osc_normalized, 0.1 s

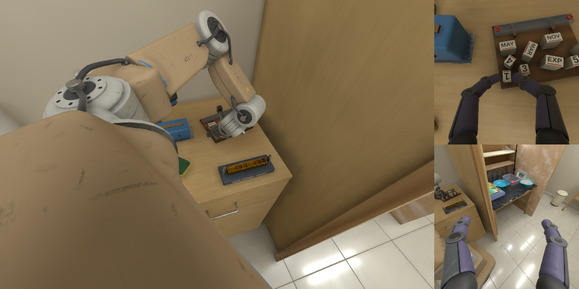R 220 -380 445, 76 48 -44, 53 -85 0, 126, tips 0 -74 146, 0 74 147. L 334 508 47, 12 61 -79, 98 -19 0, 21, tips 0 19 146, 0 -18 147. Base. Head 58 50. Camera 58 65 591, 34 55 -76, 85 -53 0

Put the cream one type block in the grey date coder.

[0.000, 0.000, 0.000, 0.000, 0.000, 0.000, -1.00, 0.000, 0.000, 0.000, 0.000, 0.000, 0.000, 0.001, 0.001, -0.024, 0.000, 0.000, 0.000, 0.71, 0.000, -0.015, 0.000, 0.000, 0.017, -0.001, 0.000, 0.000, 0.000, 0.000, 0.000]
